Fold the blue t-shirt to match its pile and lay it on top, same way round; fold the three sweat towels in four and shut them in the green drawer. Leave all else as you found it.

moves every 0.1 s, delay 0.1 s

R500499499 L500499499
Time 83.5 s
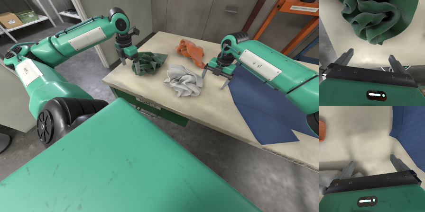C556 R571607363500600500576500435110e607554277 L458593379500600500576500435110e376560340 E541555

E491498
E469494
E437487
E404480
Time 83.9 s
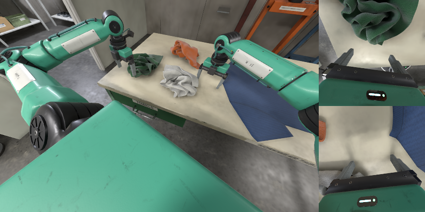C555 R561607368500600499581500441110e603555285 L447593375500600500580500441110e369560331 E537555

E378475
E363472
E361472
E372474
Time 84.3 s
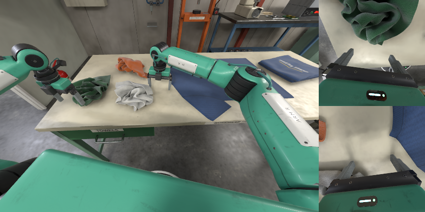C548 R474609379500600500600500497110e556557333 L376595320500600500600500496110e336562239 E502548

E396479
E429486
hold
hold
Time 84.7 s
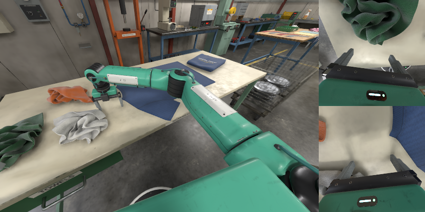C544 R424611360501600500595500532110e517558346 L353597271500600500595500532110e344563181 E482543

hold
hold
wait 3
R502498499 L501497499
R502494499e499496499 L501493499e500494501
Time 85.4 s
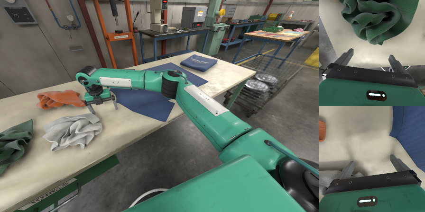C544 R420611358501600500594500535110e513558347 L352597266500600500594500535110e346563176 E480543

R501488500e498490499 L502488500e499487502
R501483499e497484499 L502484500e499482501
R501479499e498482499 L501480499e499481501
R501475500e498480499 L501475499e499481502
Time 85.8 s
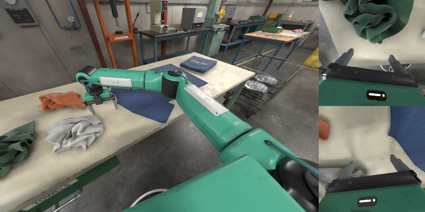C544 R420610358501600500594500535110e513558347 L352596266500600500594500535110e346563176 E480543

R501480500e498483499 L501479499e499483502
R501484499e498486499 L501483500e500484501
R501482499e498484499 L501482500e500481501
R501478499e498480499 L501478499e500478501
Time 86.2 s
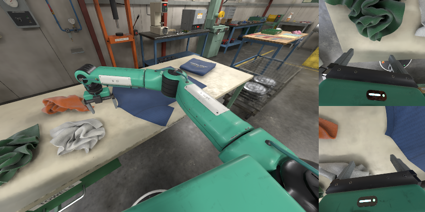C544 R420609358500600500594500535110e513556347 L352595266500600500594500535110e346562176 E480543

R502478499e498479499 L502478499e500477501
R502477499e498478499 L502476499e499476501
R501478500e498480499 L501478500e499478501
R501480500e498483499 L501480500e499481501
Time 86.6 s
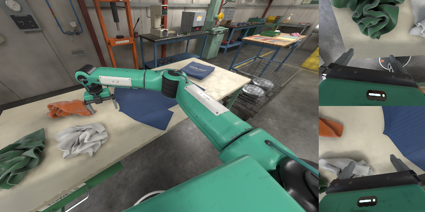C544 R420609358501600500594500535110e513557347 L352595266500600500594500535110e346563176 E480543

R501483499e498485499 L501483500e500482501
R501480499e498481499 L501480499e500479501
R502478499e498479499 L501478499e500477501
R502477499e498479499 L502477499e500477501
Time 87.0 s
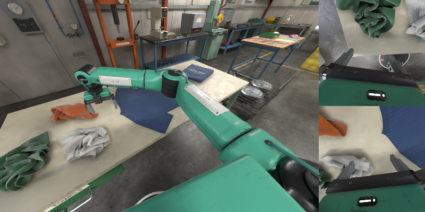C544 R420609358501600500594500535110e513557347 L352595266500600500594500535110e346563176 E480543

R501477500e498479499 L502476499e499477501
R501478500e497480499 L501478499e499478501
R501481499e498483499 L501481500e499481501
R501483499e498485499 L501483500e499483502
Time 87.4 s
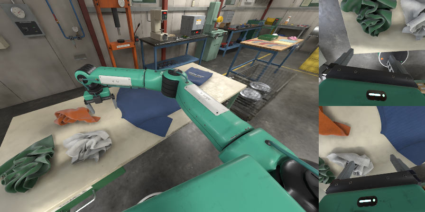C544 R420609358500600500594500535110e513557347 L352595266500600500594500535110e346563176 E480543

R501484499e498485499 L501484499e500483501
R502484499e498484499 L502484499e500482500
R502486499e498485499 L502485499e500480500
R502491500e498490499 L501490499e500486500
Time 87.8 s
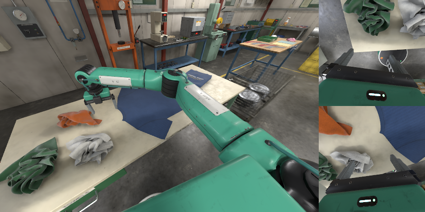C544 R420609357501600500594500535110e513557347 L352596266500600500594500535110e346563176 E480543

R501496500
hold
hold
hold
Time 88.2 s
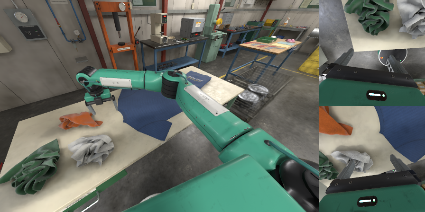C544 R420611358501600500594500535110e513558347 L352597266500600500594500535110e346564176 E480543

hold
R525498500
R547499501
R558499502
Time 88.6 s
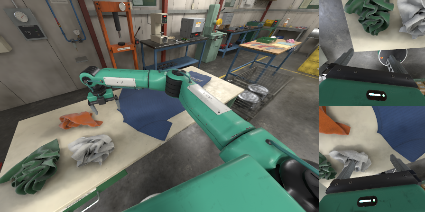C544 R428611358501600500594499535110e518558349 L352597266501600500594499535110e347564176 E480543

R557499501
R555499501
R555499501500500500500
R555499501 L501499499
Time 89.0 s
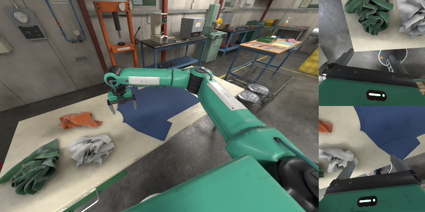C544 R451611359500600500594500535110e541559355 L352597266500600500594500535110e346564176 E480543

R556499501
R556499501
R555499501
R555500501
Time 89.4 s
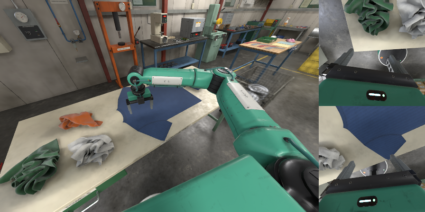C544 R475611360500600500594500535110e565559356 L352597266500600500594500535110e346564176 E480543

R555500502
R555499502
R554499501
R555500501
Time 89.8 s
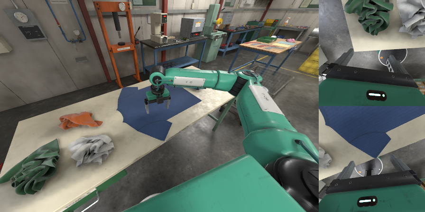C544 R498611361500600500594500535110e588560351 L352597266500600500594500535110e346564176 E480543

R554500500500501500500
R554499496
R553499491e546495470
R553500488
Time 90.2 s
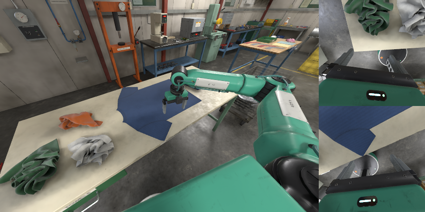C544 R522611360499600500594501534110e610561340 L351597266500600500594500535110e345564176 E480543

R552499487
R552500487
R552500487
R553500487
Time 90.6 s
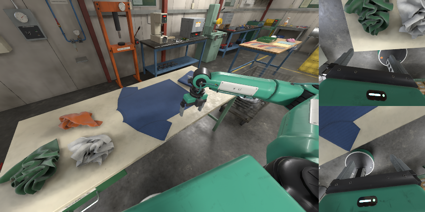C544 R545611355499600500594501534110e630559323 L351596266500600500594500535110e345564176 E480543

R553499487
R552499486
R552500486
R552500487
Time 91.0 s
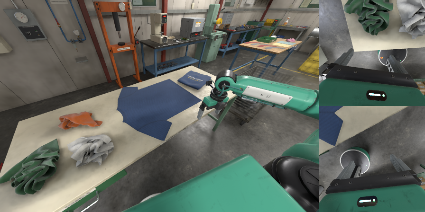C544 R568611349499600500594501534110e645558301 L351596266500600500594500535110e345564176 E480543

R552499487
R552499487
R548500487e510499455
R530500491
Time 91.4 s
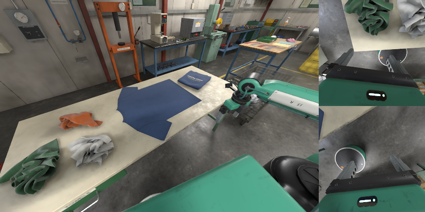C544 R590611344499600500594501534110e653556278 L351596266500600500594500535110e345563176 E480543

hold
hold
hold
R501499499
